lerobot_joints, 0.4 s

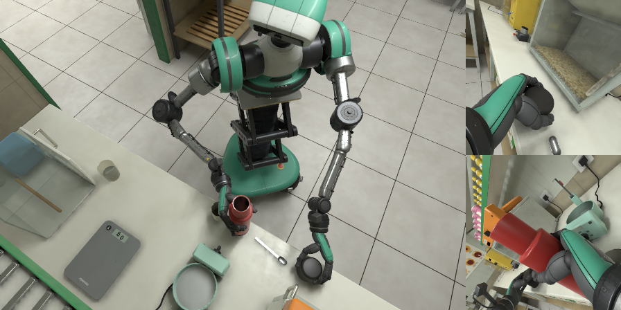R joints 4 55 -12 118 -29 -24 171, 576 -260 145, 73 68 0, 68 -73 -1, 47, tips 15 11 124, 21 76 125, 4 70 125, -13 75 121, -28 104 103. L joints 84 -4 -99 35 -157 24 -36, 766 -106 54, 46 -73 -51, -85 -53 0, 56, tips 15 -13 124, 20 -83 125, 4 -86 125, -13 -90 121, -28 -103 103. Torso joints 244. Camera 816 -366 1022, -48 12 -87, 24 97 0
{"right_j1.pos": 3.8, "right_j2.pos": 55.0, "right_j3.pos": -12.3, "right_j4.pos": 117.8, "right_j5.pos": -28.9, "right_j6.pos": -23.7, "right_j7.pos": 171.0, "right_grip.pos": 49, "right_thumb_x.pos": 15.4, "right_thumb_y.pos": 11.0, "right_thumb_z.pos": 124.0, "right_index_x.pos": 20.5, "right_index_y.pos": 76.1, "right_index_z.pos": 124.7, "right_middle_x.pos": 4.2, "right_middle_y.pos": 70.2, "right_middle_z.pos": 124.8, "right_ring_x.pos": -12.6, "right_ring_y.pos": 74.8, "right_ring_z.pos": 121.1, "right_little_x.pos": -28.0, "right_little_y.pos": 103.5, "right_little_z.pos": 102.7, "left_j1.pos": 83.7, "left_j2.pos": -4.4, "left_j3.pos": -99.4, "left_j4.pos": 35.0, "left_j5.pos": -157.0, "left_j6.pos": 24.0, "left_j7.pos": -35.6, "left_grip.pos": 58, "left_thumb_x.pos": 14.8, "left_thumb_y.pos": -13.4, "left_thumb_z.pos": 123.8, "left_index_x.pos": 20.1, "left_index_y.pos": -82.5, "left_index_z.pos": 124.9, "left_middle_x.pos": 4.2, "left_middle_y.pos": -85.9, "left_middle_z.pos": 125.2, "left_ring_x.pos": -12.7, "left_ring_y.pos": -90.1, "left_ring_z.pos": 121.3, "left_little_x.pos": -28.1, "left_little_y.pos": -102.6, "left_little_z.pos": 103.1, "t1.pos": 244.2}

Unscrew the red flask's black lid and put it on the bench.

{"right_j1.pos": 3.9, "right_j2.pos": 55.0, "right_j3.pos": -12.3, "right_j4.pos": 117.7, "right_j5.pos": -28.9, "right_j6.pos": -23.6, "right_j7.pos": 171.0, "right_grip.pos": 34, "right_thumb_x.pos": 15.6, "right_thumb_y.pos": 42.0, "right_thumb_z.pos": 120.0, "right_index_x.pos": 20.2, "right_index_y.pos": 55.3, "right_index_z.pos": 120.7, "right_middle_x.pos": 4.5, "right_middle_y.pos": 65.1, "right_middle_z.pos": 123.0, "right_ring_x.pos": -12.2, "right_ring_y.pos": 68.0, "right_ring_z.pos": 119.5, "right_little_x.pos": -28.4, "right_little_y.pos": 105.0, "right_little_z.pos": 101.4, "left_j1.pos": 82.6, "left_j2.pos": -5.7, "left_j3.pos": -99.4, "left_j4.pos": 32.3, "left_j5.pos": -157.8, "left_j6.pos": 22.7, "left_j7.pos": -35.2, "left_grip.pos": 42, "left_thumb_x.pos": 15.5, "left_thumb_y.pos": -52.4, "left_thumb_z.pos": 113.8, "left_index_x.pos": 19.3, "left_index_y.pos": -59.3, "left_index_z.pos": 121.9, "left_middle_x.pos": 5.2, "left_middle_y.pos": -69.9, "left_middle_z.pos": 122.2, "left_ring_x.pos": -12.4, "left_ring_y.pos": -83.2, "left_ring_z.pos": 121.3, "left_little_x.pos": -28.2, "left_little_y.pos": -102.7, "left_little_z.pos": 103.1, "t1.pos": 244.2}
